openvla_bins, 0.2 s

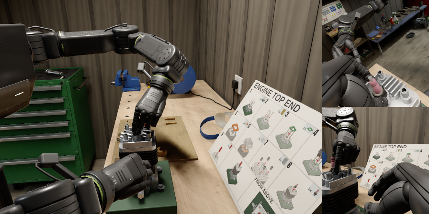R -64 130 476, -2 31 95, 85 -49 18, 11, tips 13 27 105, 18 51 105, 3 51 105, -10 52 102, -23 53 92. L -61 58 601, -31 87 39, 27 -32 91, 8, tips 14 -24 105, 14 -52 106, 6 -37 53, -9 -36 47, -18 -35 43. Base. Camera 462, -4 -94 -35

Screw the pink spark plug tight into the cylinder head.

128 128 128 128 128 128 34 128 128 128 128 128 128 128 128 128 128 128 128 128 128 128 128 128 128 129 125 128 0 130 142 132 126 114 134 128 128 128 128 128 128 128 128 128 128 128 128
